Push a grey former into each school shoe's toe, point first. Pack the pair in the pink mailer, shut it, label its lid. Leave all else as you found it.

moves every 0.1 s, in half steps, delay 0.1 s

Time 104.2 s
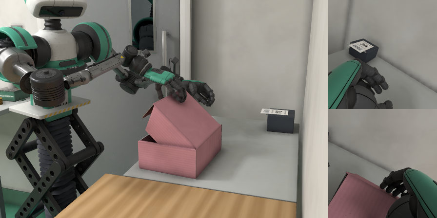C515 R507580573531595508588475460067t517506624i521588625m504589626r488588622l473588610e413555516 L545589604540557429411508456020t515471624i521436625m504435625r487435622l473433609e461587698

Rt496501500m500499499 L593520410542554510500
L587520407539554509500
Rt496502500 L570522405535548508500
Rt496503500 L539528404528538506500
Rt496503500 L508538404522530505500
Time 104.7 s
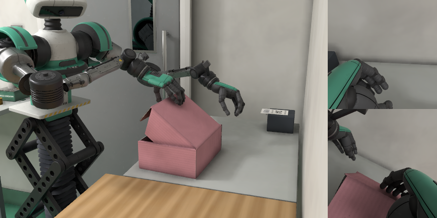C515 R506582573532595508588474459069t516504624i521588625m504588625r488588622l473588610e412557516 L566596584504581442400506502020t515471624i521436625m504435625r487435622l473433609e483574675

Rt495504500 L485546405517522502500
L472546416513516501500
Rm500500501 L463538439508510500500
L461526466
Rt496504500 L459518485502502500500
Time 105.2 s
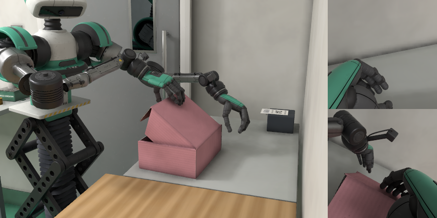C515 R506582573532595508588474459069t516504624i521588625m504588625r488588622l473588610e412557516 L562606564492588453402502521020t515471624i521436625m504435625r487435622l473433609e485572654

R503506497500500500500t496505500 L467512498
R511514493501500504500m500499500 L480506501
R516520490503500505500t496505500
R518526489503500505500 Lt500502500
R516530490
